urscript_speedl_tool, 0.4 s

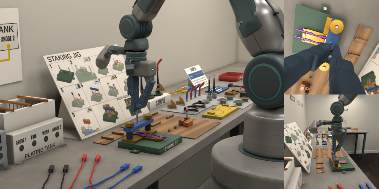R -19 342 1422, 0 100 1, -86 0 51, 5. Base. Camera 454, 0 21 98, 100 1 0

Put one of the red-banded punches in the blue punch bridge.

speedl(in_tool([0.002, 0.000, 0.018, 0.00, 0.00, 0.00]), a=5)
rq_move(255)
set_base([0.000, 0.000, 0.000])
